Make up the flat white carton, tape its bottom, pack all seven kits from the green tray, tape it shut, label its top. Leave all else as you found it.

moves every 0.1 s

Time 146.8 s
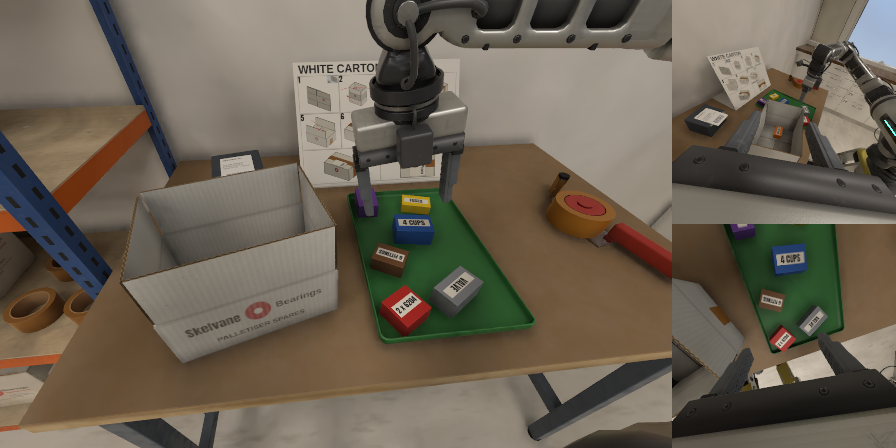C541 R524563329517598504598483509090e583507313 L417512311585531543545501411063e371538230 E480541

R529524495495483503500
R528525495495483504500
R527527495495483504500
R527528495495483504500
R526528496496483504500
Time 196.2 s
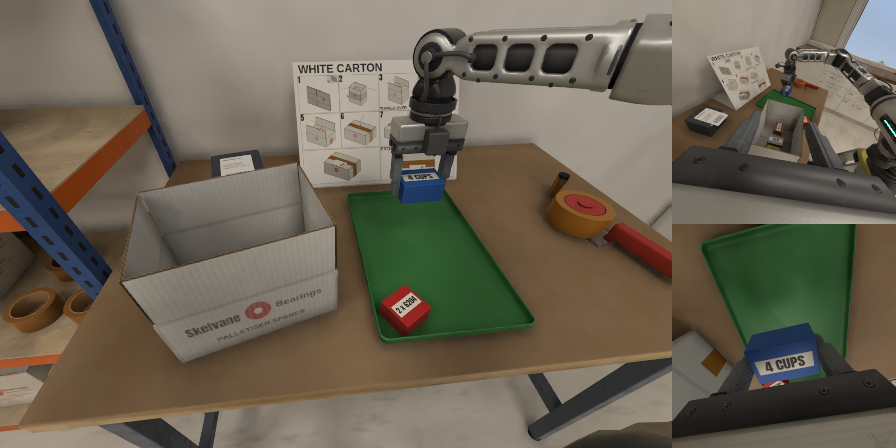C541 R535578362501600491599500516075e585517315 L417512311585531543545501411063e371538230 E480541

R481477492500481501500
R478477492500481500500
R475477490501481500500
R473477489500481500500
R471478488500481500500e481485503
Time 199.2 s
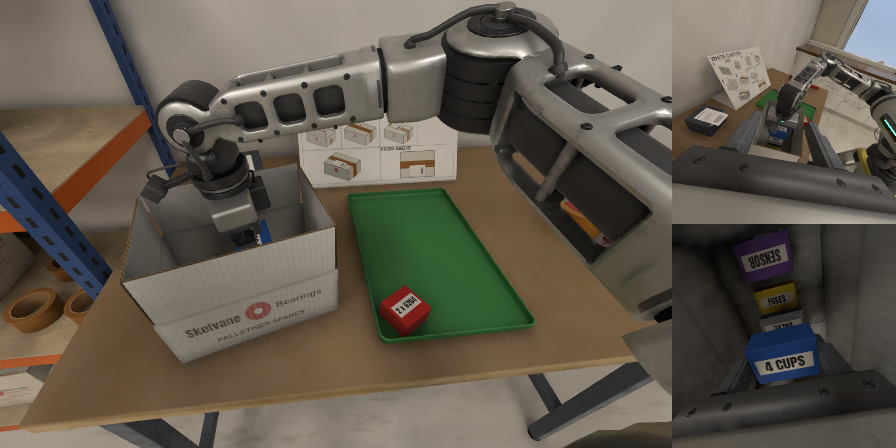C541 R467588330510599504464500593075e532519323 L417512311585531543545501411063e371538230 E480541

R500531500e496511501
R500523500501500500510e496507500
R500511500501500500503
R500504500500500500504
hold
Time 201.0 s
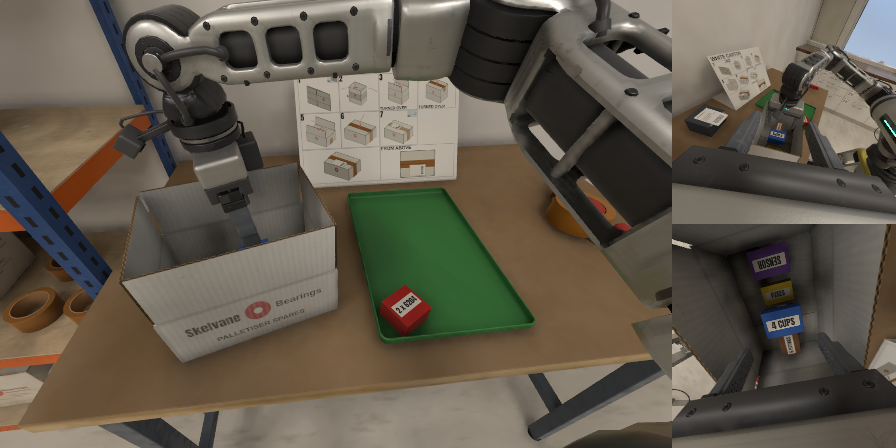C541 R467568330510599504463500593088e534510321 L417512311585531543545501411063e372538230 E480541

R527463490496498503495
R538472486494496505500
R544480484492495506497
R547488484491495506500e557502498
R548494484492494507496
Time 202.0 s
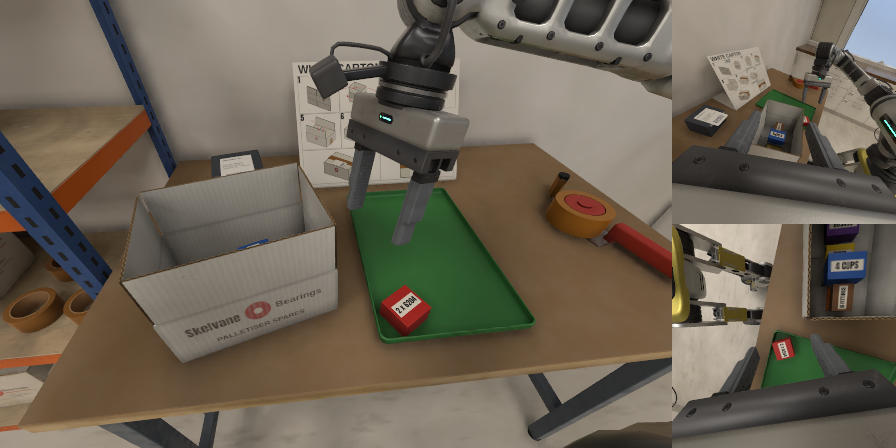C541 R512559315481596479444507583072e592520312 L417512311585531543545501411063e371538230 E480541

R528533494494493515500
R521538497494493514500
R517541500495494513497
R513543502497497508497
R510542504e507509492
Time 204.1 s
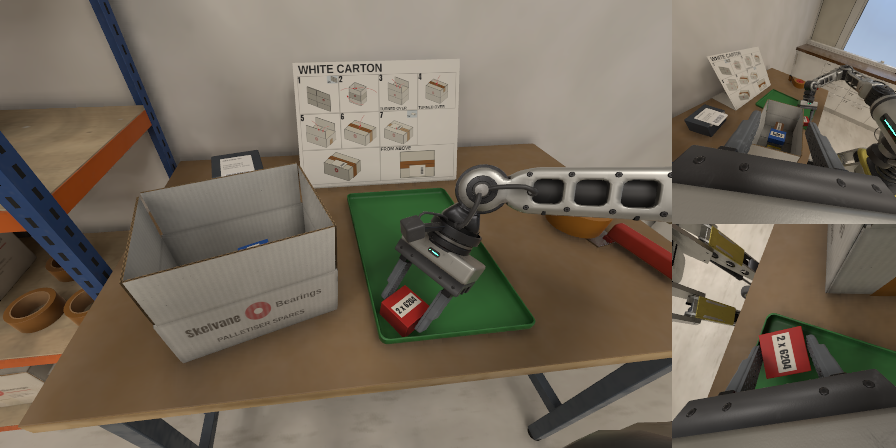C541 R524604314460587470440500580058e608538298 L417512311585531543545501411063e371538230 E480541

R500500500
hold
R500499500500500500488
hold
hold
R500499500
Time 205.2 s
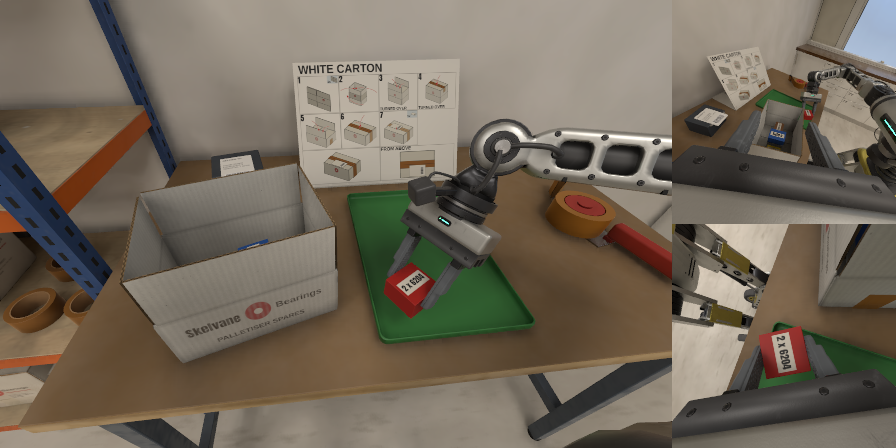C541 R524590314460587470440500580054e609535296 L417512311585531543545501411063e371538230 E480541

R500471499500500500500
hold
hold
hold
R492486490501504497500
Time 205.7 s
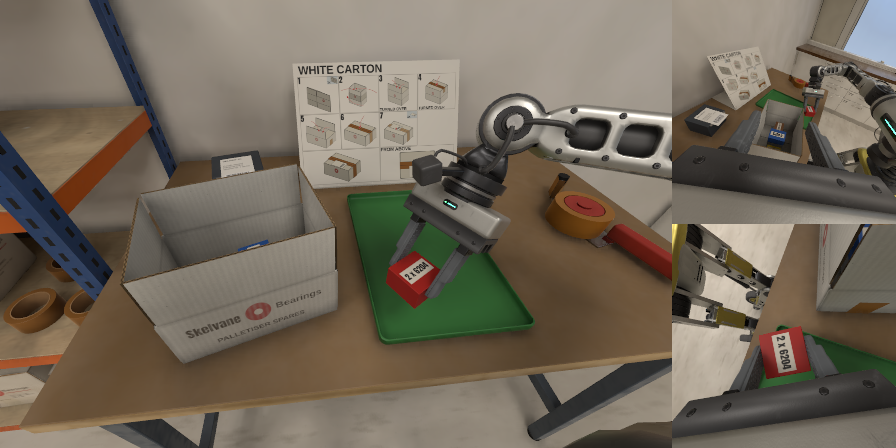C541 R524583314460587470440500580054e610533296 L417513311585531543545500411063e371539230 E480541

R484472480502507494500
R477466477502507494500
R471467479501506497500
R466469483500505498500
R462470487500504499500e468478527
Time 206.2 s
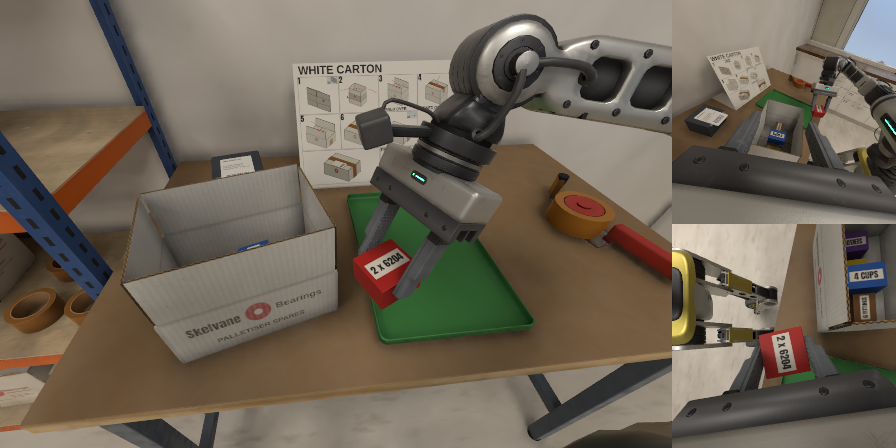C541 R509565303464591477451502587054e601527305 L417512311585531543545501411063e371539230 E480541

R459472492500504500500e464475525
R458474496500503501500
R456476500500503502500
R454478504500503502500
R453481507500503502500
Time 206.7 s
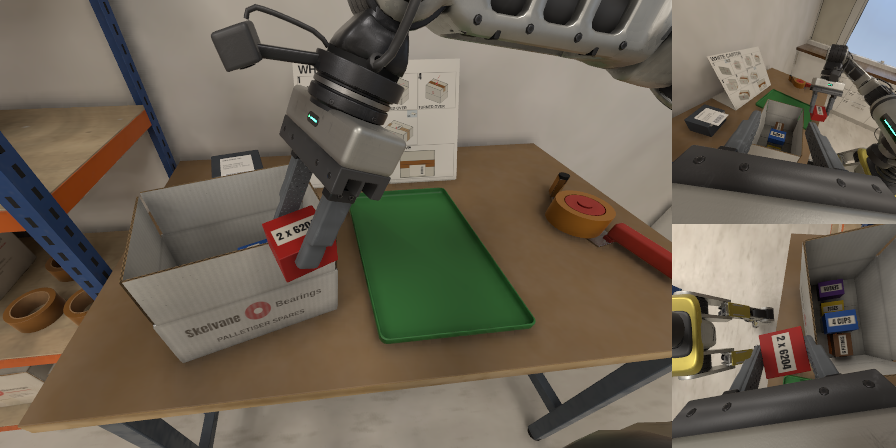C541 R487552302462590479455502589054e579515317 L417512311585531543545501411063e372539230 E480541

R453484510500503503500
R453487513499503504500e460489508
R453491516499503504500
R453495518499502504500
R453500520499502504500
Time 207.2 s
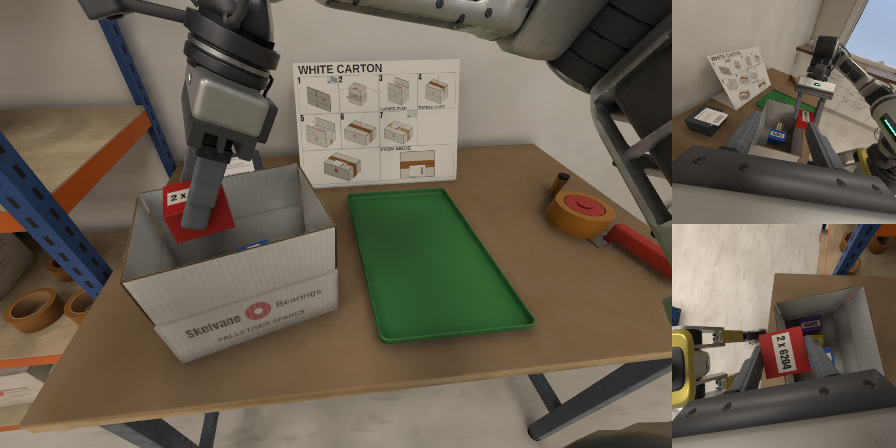C541 R459547310456587479460501592054e557511322 L417512311585531543545501411063e372539230 E480541

R455507522499503505500
R459515522499503506500
R468527519
R478538515500501503500
R489544509
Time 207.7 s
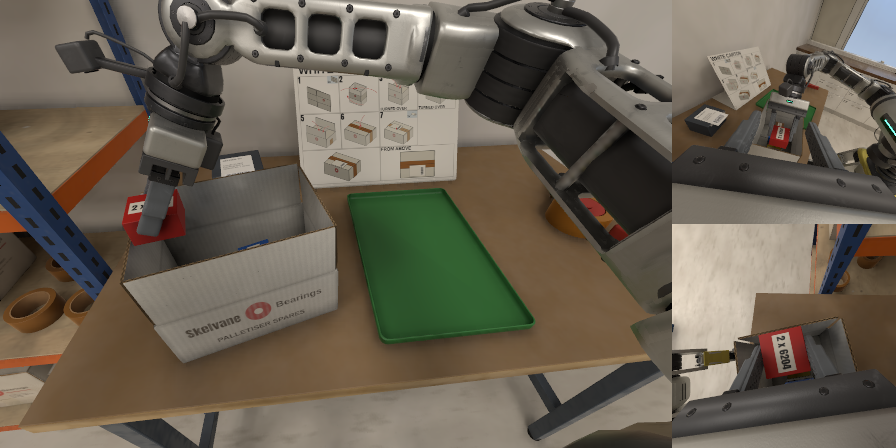C541 R441560320450584480463500593054e541519324 L417512311585531543545501411063e372539230 E480541

R498547504
R501547501e502519503
R501546501
R501544501
R501541500
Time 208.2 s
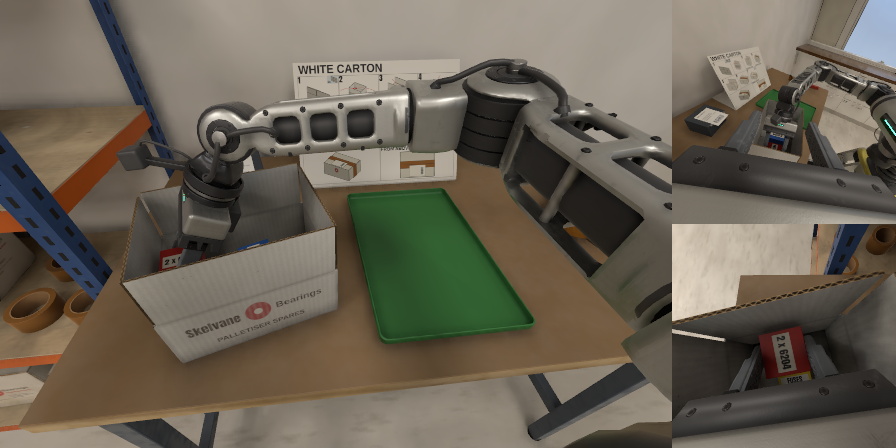C541 R441585320449584480463500593054e541530326 L417512311585531543545501411063e372539230 E480541

R501533500
R501524500500500500510
R500512500500500500503
R500504500500500500505
hold
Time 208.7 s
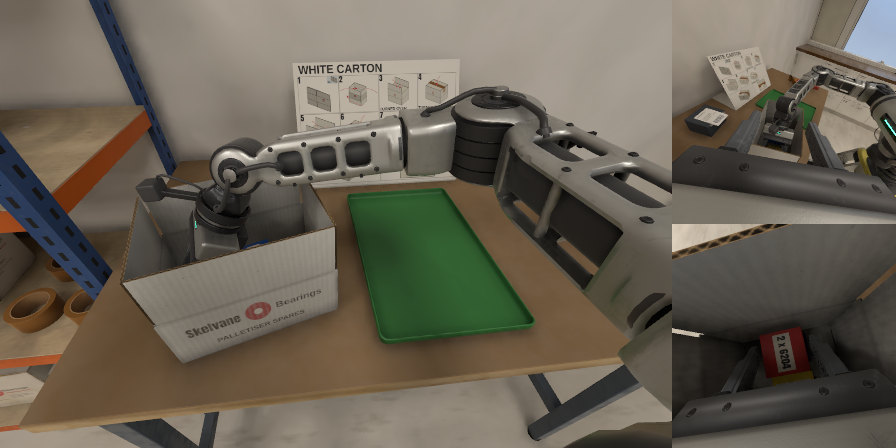C541 R441594320449584480463500593069e540536326 L417512311585531543545501411063e372539230 E480541

hold
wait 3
R500499500
R500495500
R500480500
R500464500
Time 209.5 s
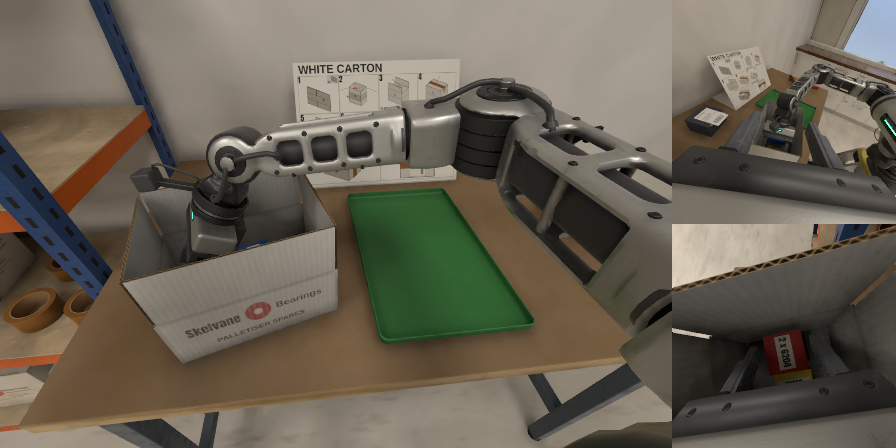C541 R441588320449584480463500593069e540534326 L417512311585531543545500411063e372539230 E480541

R500455500
R500452500
R500452500
R500452500
R500451499e498473495
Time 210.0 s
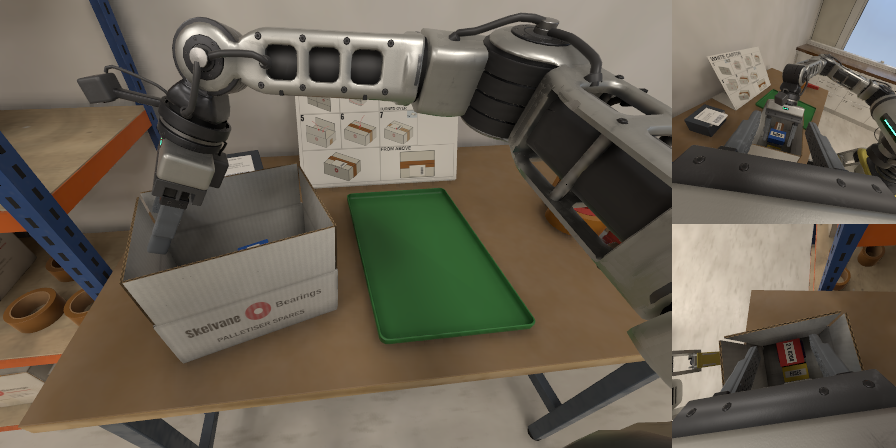C541 R441562320449584480463500593069e541522325 L417512311585531543545501411063e372539230 E480541

R500453499
R500470499
hold
hold
hold
R500500500 B499500499
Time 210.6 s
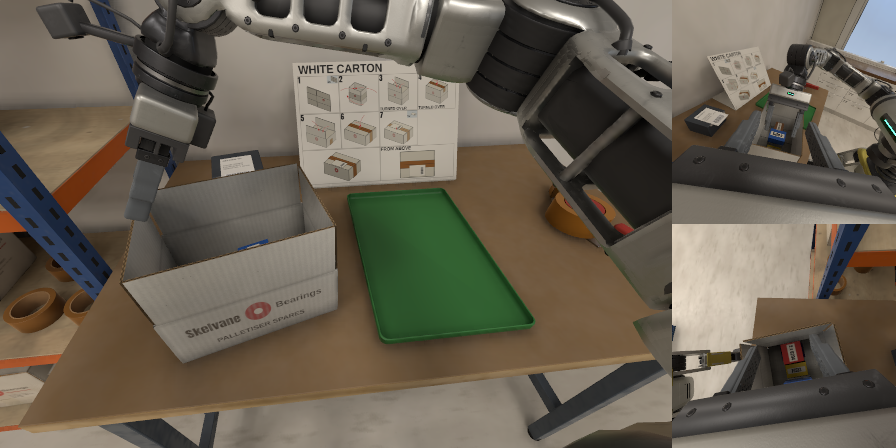C541 R441551320449584480463500593069e540515324 L417512311585531543545501411063e372539230 E480541

B490500491
B475500477
R502499499501500500500 L502499498 B464501467
B462501466
B472501474
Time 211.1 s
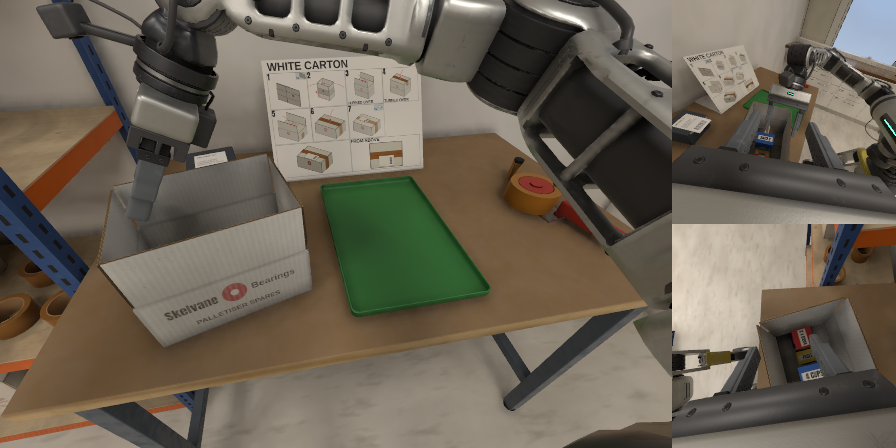C541 R441551320449584480463499593069e542515321 L417512311585531543545501411063e372539230 E480541

B488501488
R498501501 L498501502
hold
hold
hold
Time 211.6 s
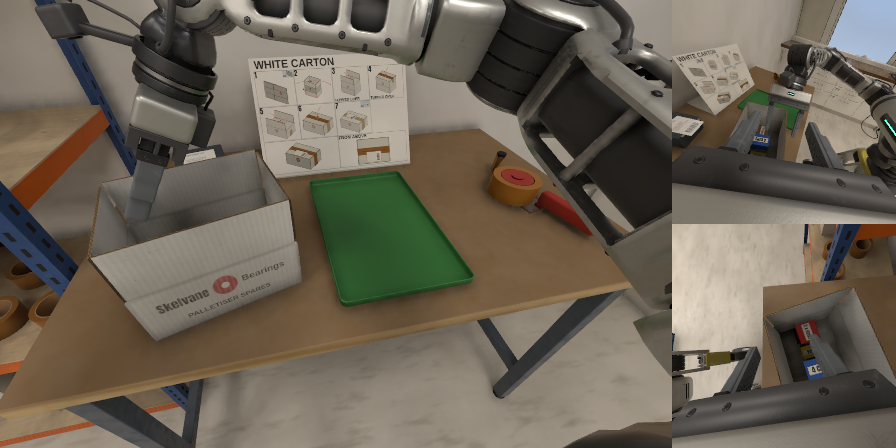C541 R441551320449584480463499593069e540515323 L417512311585531543545501411063e372539230 E480541

hold
hold
E510500
E535500
E566500
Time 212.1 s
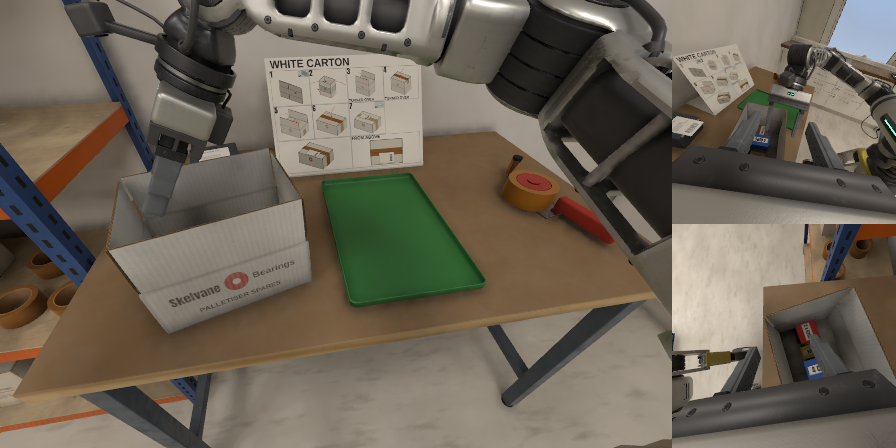C541 R448551324448584484470499595069e547515320 L423512317588531536538501407063e372539240 E485541

E587500
E588500
E566500
hold
hold
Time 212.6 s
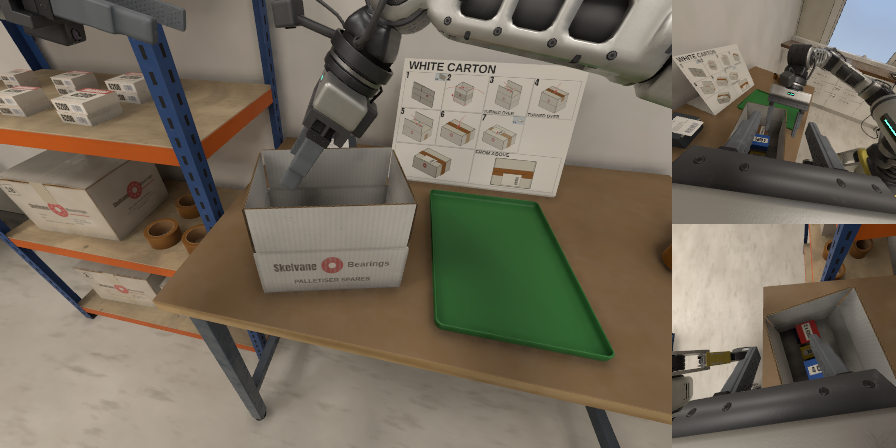C541 R484551335446584503505499600069e575515297 L458512338595531503503501400063e383539283 E505541

hold
hold
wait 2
R502500501500501499500 L500502500
R512501507497506496500 L500510503
R522502513495512493508 L499519506500500501492
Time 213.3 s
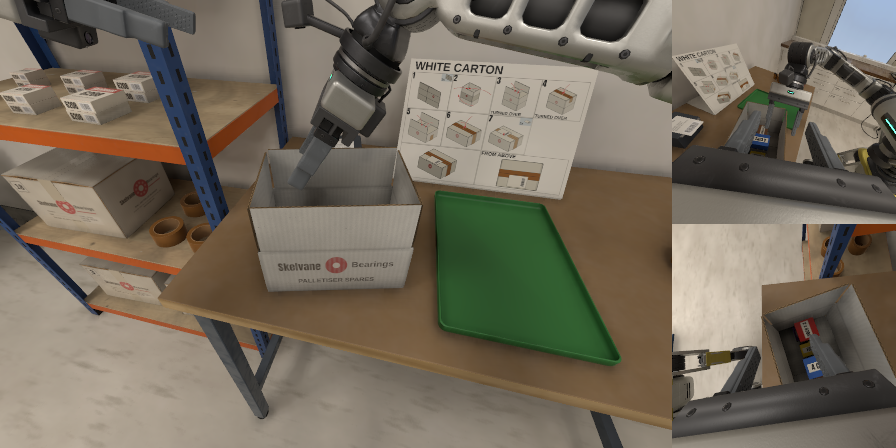C541 R488552337448585505511501599069e576514296 L460514339595531502501501400063e383540285 E506541

R527502515495516492500 L499524507
R527502515495517492514 L499524507500500502487
R525501514495516492500 L500524507
R524502514495516492507 L500524507500500501490
R521502513495517493500 L499525508500500501500
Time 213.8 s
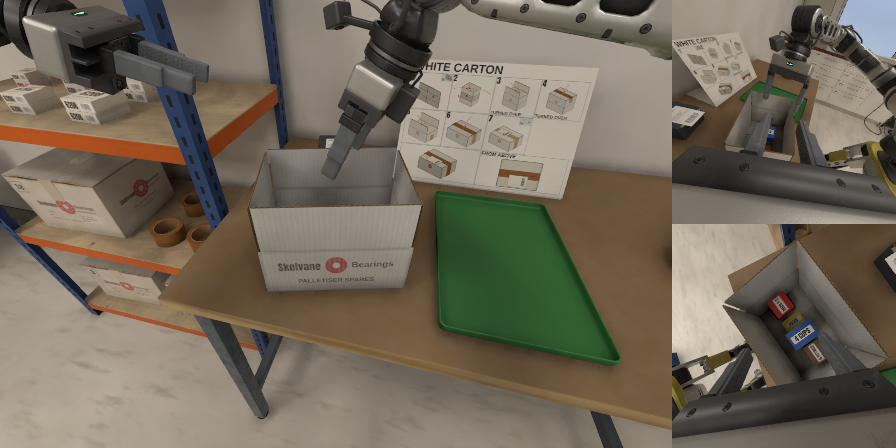C541 R500552344462592509538506592092e577510294 L459526342594533501501501400036e383544284 E506541

R519503512495517494506 L499524508500499502491
R517503511495517494500 L500524507
R515503510495517494506 L500524506500500501490
R513503509496518495500 L499524507500500501500
R511504508496518495506 L499524508499500502492
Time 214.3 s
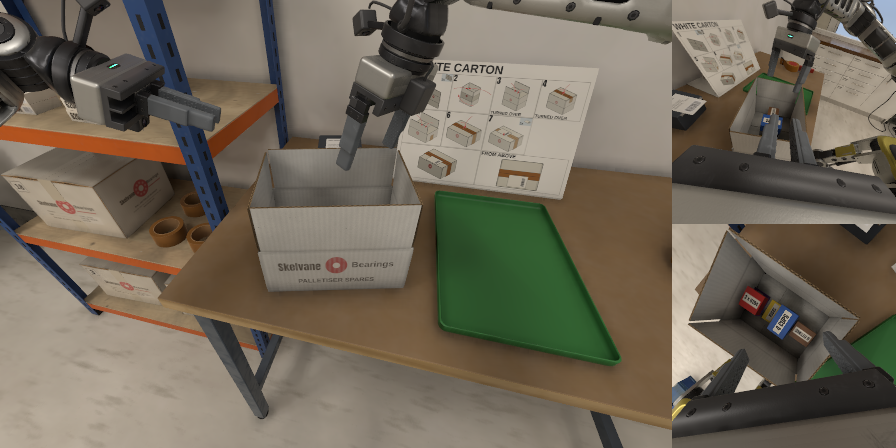C541 R510554350476596510566509574104e574507294 L459539346594535502502501400017e383548283 E506541

R510503507495517495500 L500524507
R508503507495517496500 L500524507500500501493
R506504506496518496500 L499524507500500501500
R506504505496518495500 L499524507500500502500
R505504505495518496500 L499524507
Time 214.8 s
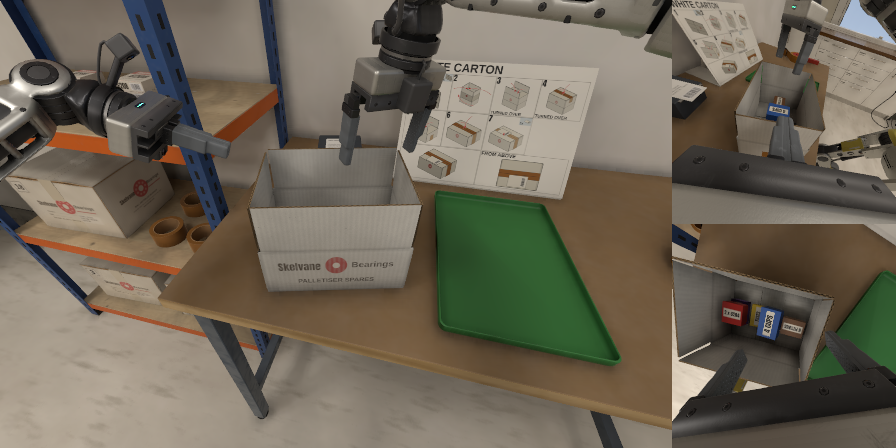C541 R515556354488599508589507544110e568507295 L459553350593538502502500400000e385552284 E506541

R505504505495518496500 L500524507500499501500e502504501
R504504505496517496500 L500524507500499502500
R503504504496517496500 L499523507
R503504504496517496500 L499523507500500501500
R503503504497515496500 L500521506500500501500
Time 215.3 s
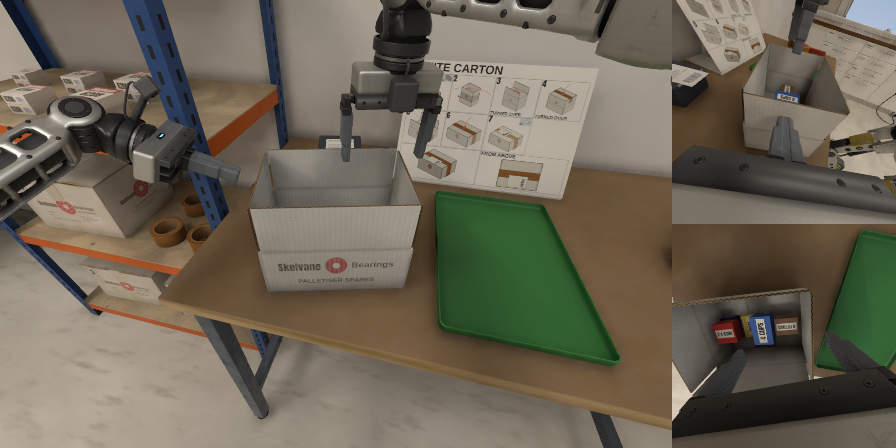C541 R517558356496600502599504515110e561508297 L458565354592540502502500400000e387555285 E506541

R502502503498510497500 L500513504
L500506502
R500501500500501499500
hold
R500500500500500500500
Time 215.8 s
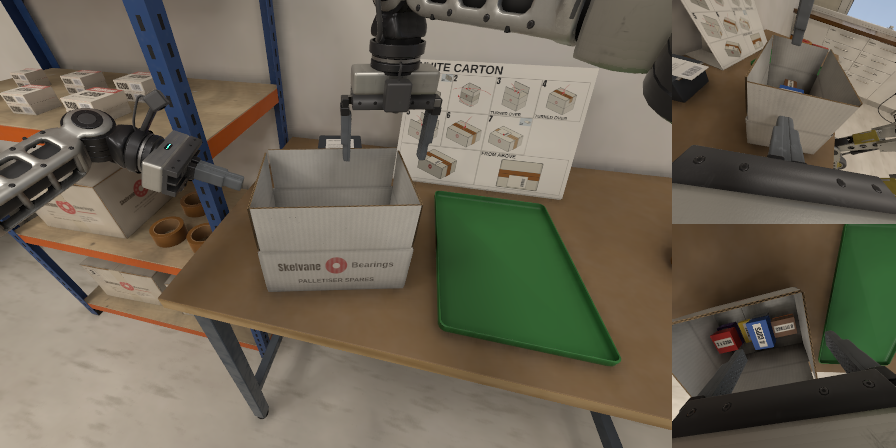C541 R518559357500600500600500502110e558509297 L458570355591540502502500400000e388557285 E506541

hold
R500503500 L501499500
R498519500 L510499500500500501500
R496534500 L520499501500500502500
R492527500 L521500501499500503500
R488510500 L516500500
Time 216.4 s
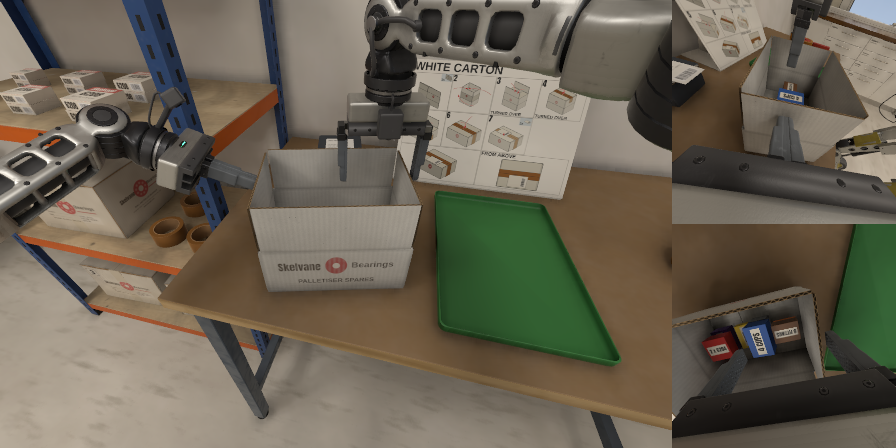C541 R517568357500600500600500502110e558513299 L464570356591542502502500400000e390557288 E506541

R486501499 L513500500500500501500
R487500499 L512500501
R492500499 L509500500
hold
hold
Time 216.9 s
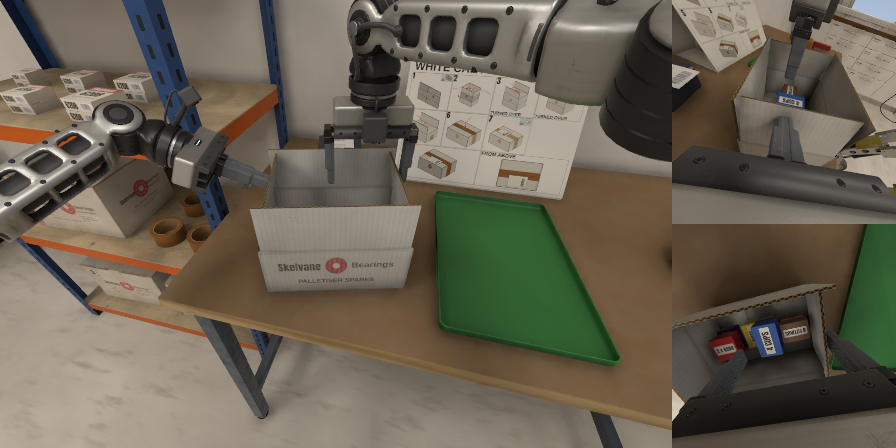C541 R512570357500600500600500502110e554514299 L469570356590544502502500400000e392557289 E506541

hold
R488503499 L517510501500500504500
R477508499 L532520501500500508500
R473514499 L533531500500500509500
R475519499 L522536499499500507500
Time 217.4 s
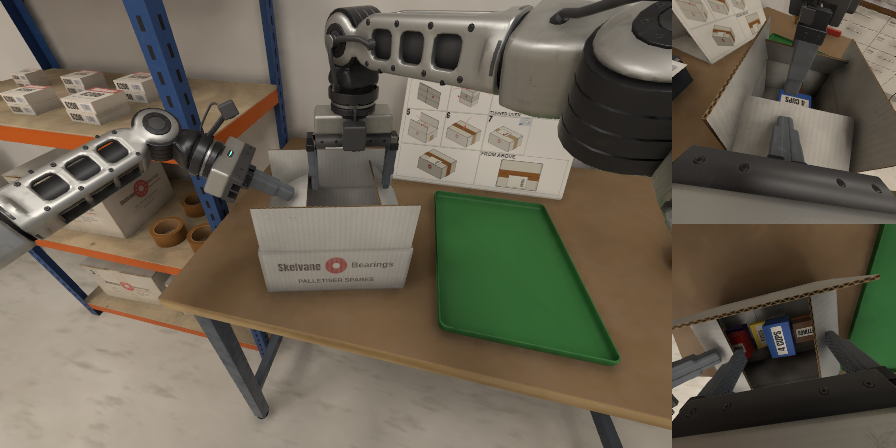C541 R504573357501600500600499502110e548516300 L480578356585553503503501400000e396558293 E506541

R479524499 L504525499499501504500e502503500
R484527499 L488510499
R489527500 L484503500
R493524500 L490503500
R496515500
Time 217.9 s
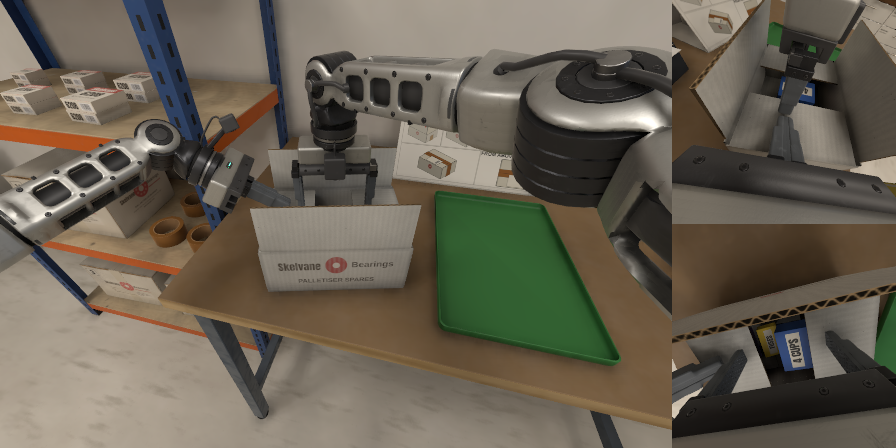C541 R498585357501600500600499502110e542523300 L476582356584555502502500400000e395558292 E506541

hold
hold
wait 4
L499500501
hold
hold
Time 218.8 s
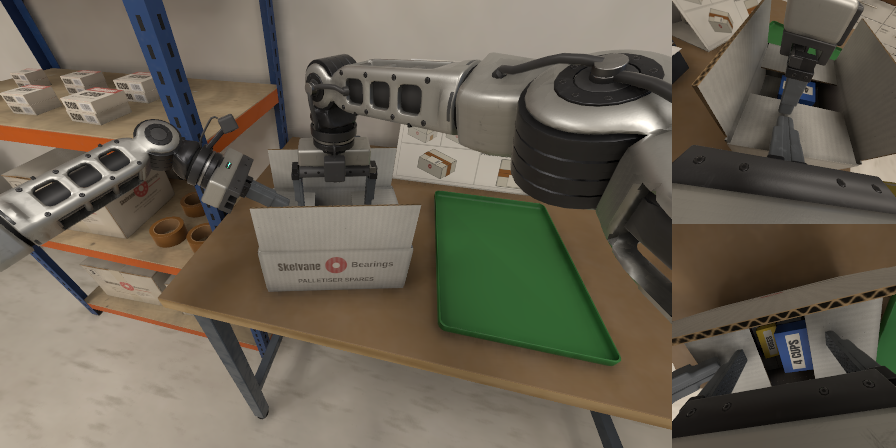C541 R498585357501600500600499502110e542524301 L476582356584555502502500400000e395558292 E506541

hold
L495483492506501501500
R498504499 L492465484512502501500
L496457477515502501500
R498503499499500501500 L505459473516502501500
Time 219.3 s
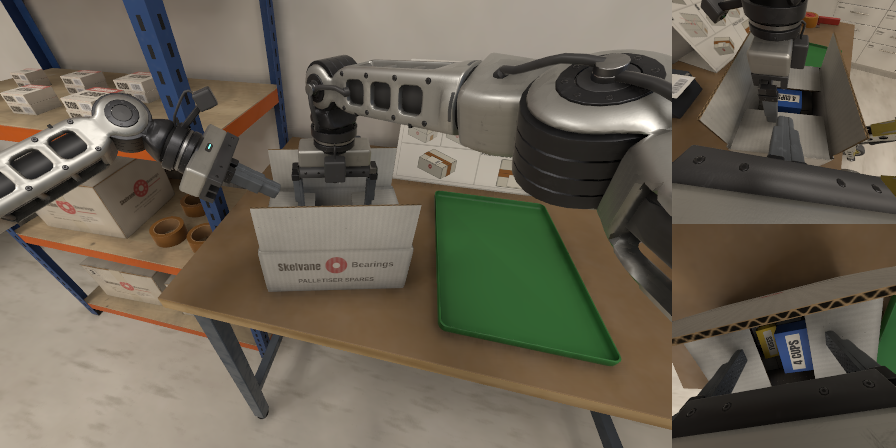C541 R498586357501600500600499502110e542524301 L475568348583555510500518402000e388554287 E506541

L511464468517502502500
L515471464517502502500
L519480460517502502500
L522491459517502503500
L520509466515502503500
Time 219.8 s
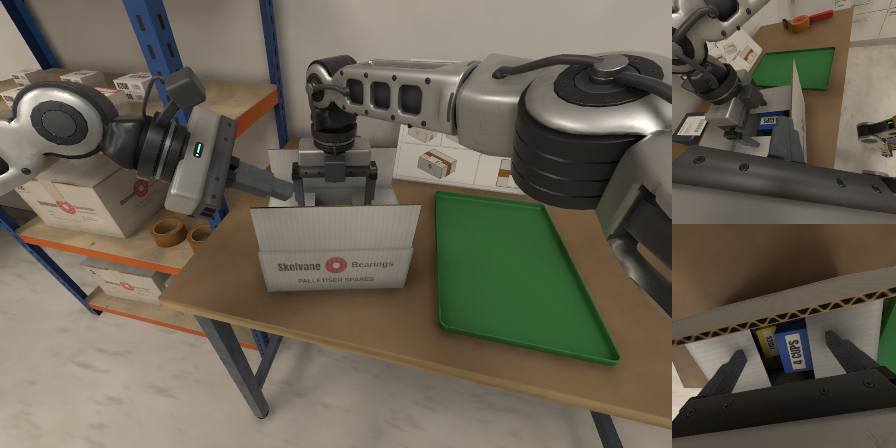C541 R498586357500600500600500502110e542524301 L484557328581554525495548413000e381548279 E506541

L515525478511502503500
L509527497507502502500
L505521515504501501500e505507506
L502516530502500500500
L499513539
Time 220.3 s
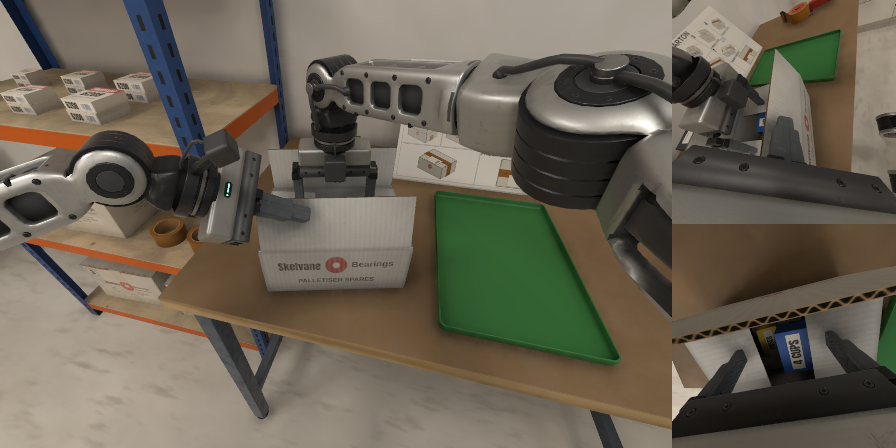C541 R498585357500600500600500502110e542524301 L488568333580552529492557418000e382551280 E506541

L499520539
L499526536
L499528526
R499500499500500501500 L498528515
R500482500505500501500e511479498 L498518509
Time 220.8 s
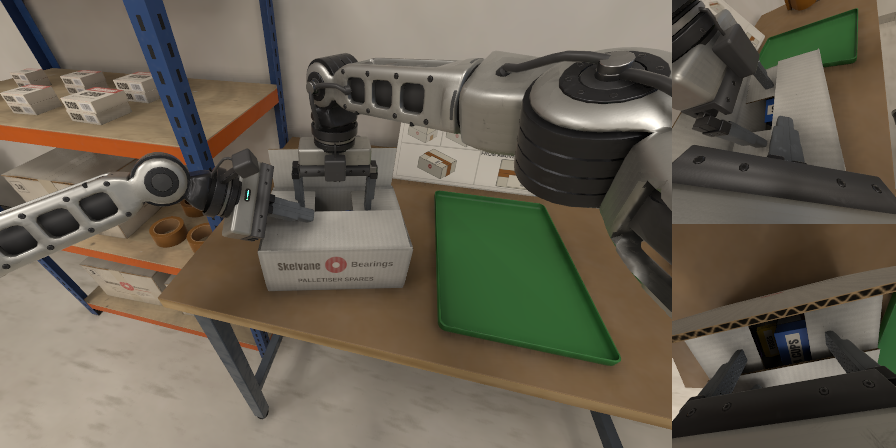C541 R498585357500600501600500502110e543523301 L488579345580552528492557418000e388558284 E506541

R502463503510500500464
R507455508514500500500
R510457513516500501460
R511461518517500501464
R510467522517500501462
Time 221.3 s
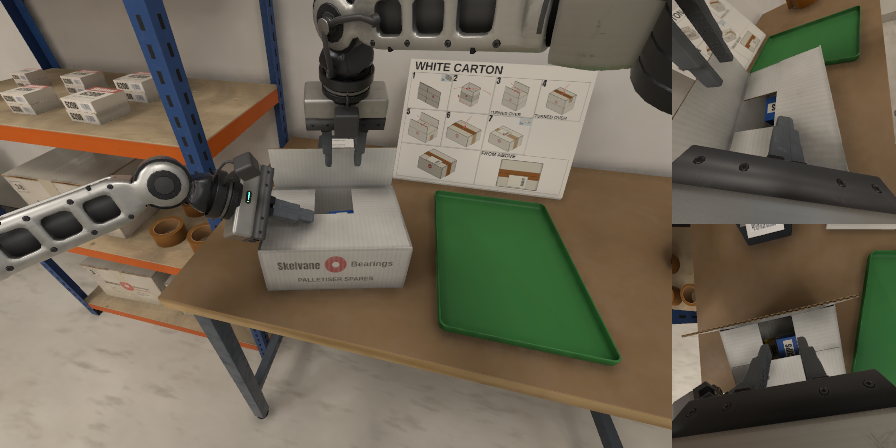C541 R502562363499595530600500502023e553506297 L488581346580552529493557418000e388558284 E506541

R509479531517500501500
R509490539517500500486
R507504539516500500500
R505514531513500500500
R502521510509500500500
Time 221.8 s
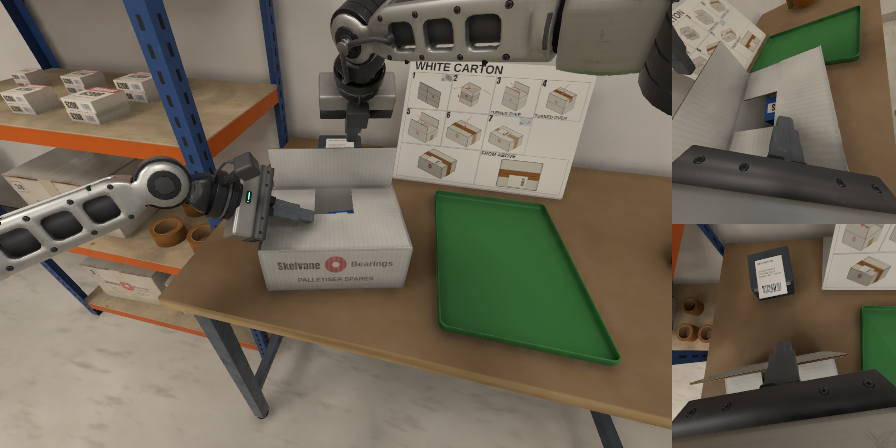C541 R506561380499584555600500502000e554506297 L488581346580552529493557418000e388558284 E506541

R500522488
R501516471 L499503501500500501500
R502512463498500500500
R502518462493500500500
R501522465489500500500
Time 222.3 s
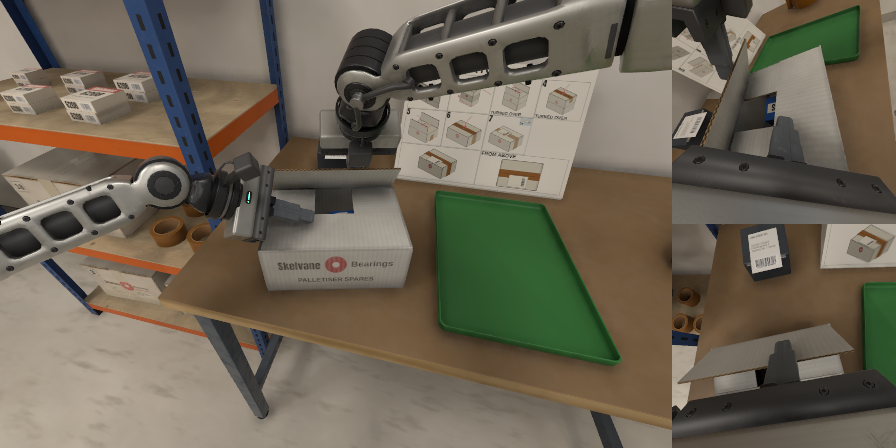C541 R506570365498585553600501502000e562501294 L488581346580552529492557418000e388558284 E506541

R501524472486500499500
R500527479483500499500
R500529487481500499500
R500526493483500499500 L499501501
R500503501489500500500 L498490497
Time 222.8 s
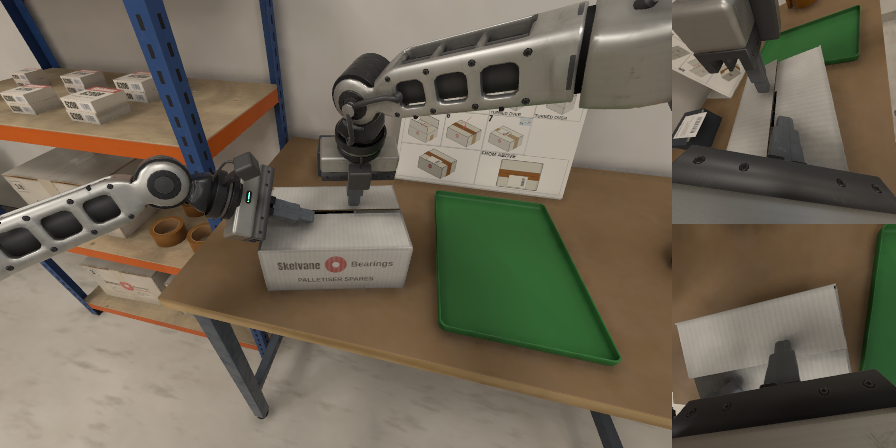C541 R506581357499596530600500502000e561509297 L488581346580552529492557418000e388558284 E506541

R500478508 L495477493499500500519
R502465507e495487496 L490471491496500497500
R503465501 L486469493493500493538
R505465494 L482468497490499489500
R507466491 L482469499490500488500
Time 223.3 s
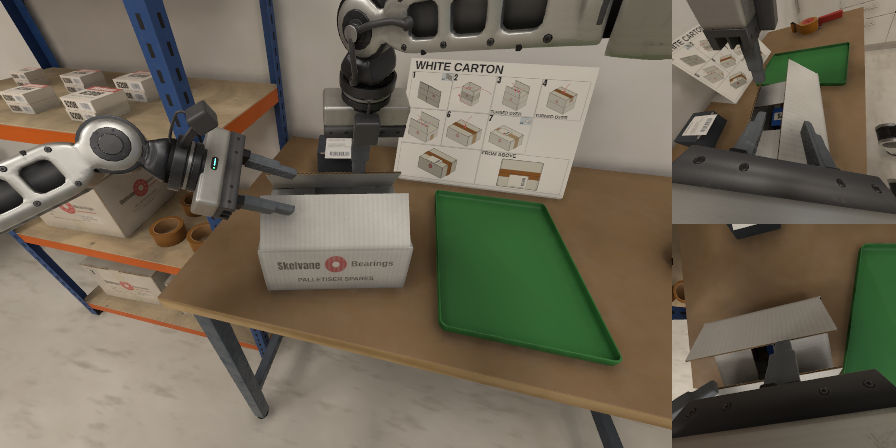C541 R508565358499597526600500502000e561503295 L482565342585547525498550413050e383553281 E506541

R504479494 L488481500493500492500
R501494498 L496493500
L500500500500500499500
L500500500
hold
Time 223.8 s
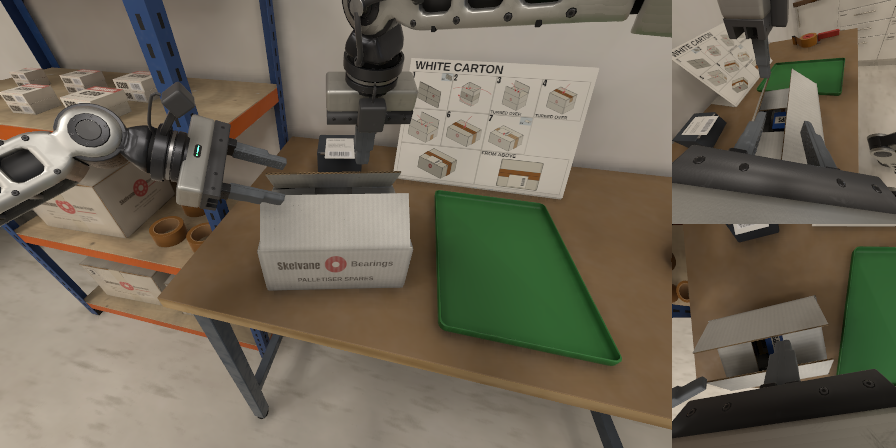C541 R509559356499597526600501502000e562500293 L479560342588541523502545411050e382553279 E506541

E498500
E481500
E452500
E418500
E393500
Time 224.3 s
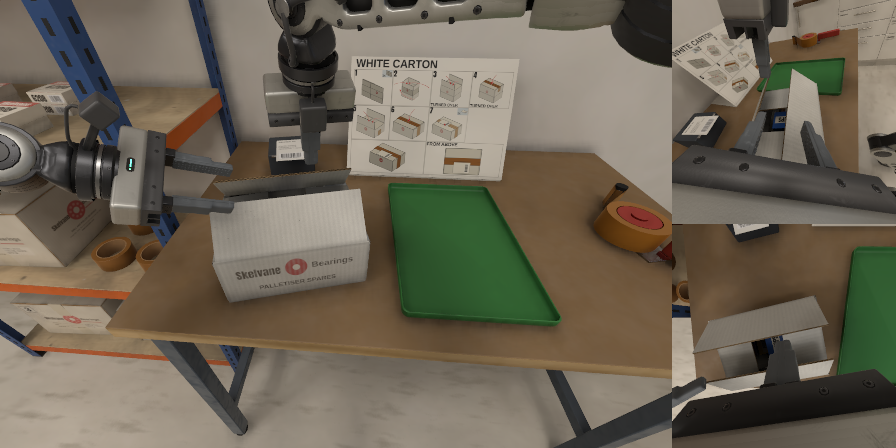C541 R488559356495597525598501518000e551500303 L461561338583542537516545412050e376553259 E497541

E383500
E392500
E418500
hold
hold
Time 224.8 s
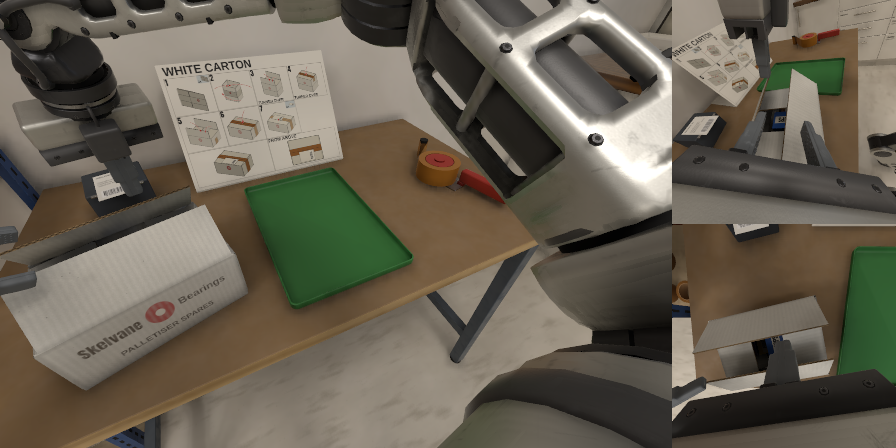C541 R427560335483597519576501565000e508500320 L412561305553542574558545432050e378553194 E467541

hold
hold
hold
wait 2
R510499515499507502500
R520499530499515504500
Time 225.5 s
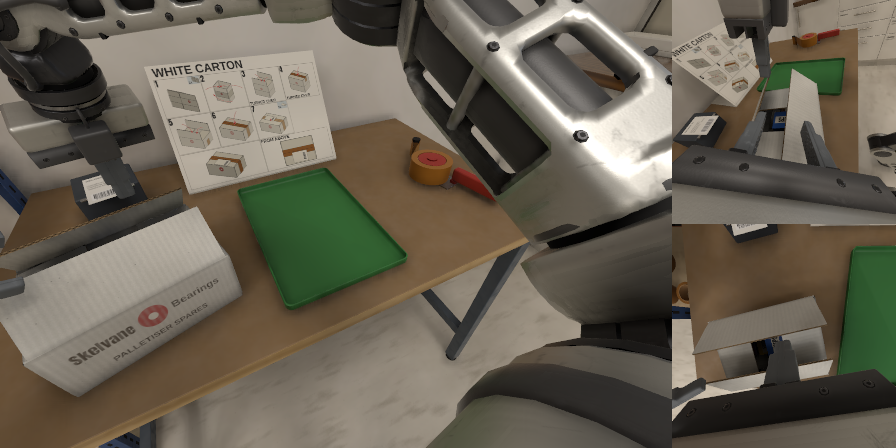C541 R427559336482597519577502563000e508500321 L411561304552541574559545433050e379553193 E466541

R525499537499518505500
R524499536499518505510
R523499536498517506507
R523499536498517506500
R524499535498517506506
